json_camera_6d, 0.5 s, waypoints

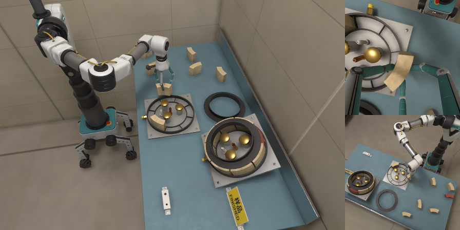R -52 -178 1381, 3 62 79, 12 -78 61, 36, tips 0 -27 199, 19 12 199, -20 12 198. Base. Camera 1086, -4 -62 -78
{"arm": {"position": [-0.052, -0.178, 1.381], "rotation": [-0.992, -0.077, 0.099, 0.122, -0.784, 0.609], "gripper": 0.036, "thumb": [0.000, -0.027, 0.199], "index": [0.019, 0.012, 0.199], "middle": [-0.020, 0.012, 0.198]}, "base": [0.000, 0.000, 0.000]}

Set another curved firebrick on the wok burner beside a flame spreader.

{"arm": {"position": [-0.033, -0.156, 1.381], "rotation": [-0.989, 0.136, -0.063, -0.146, -0.770, 0.621], "gripper": 0.021, "thumb": [0.000, -0.001, 0.191], "index": [-0.003, -0.010, 0.188], "middle": [0.000, -0.006, 0.189]}, "base": [0.000, 0.000, 0.000]}
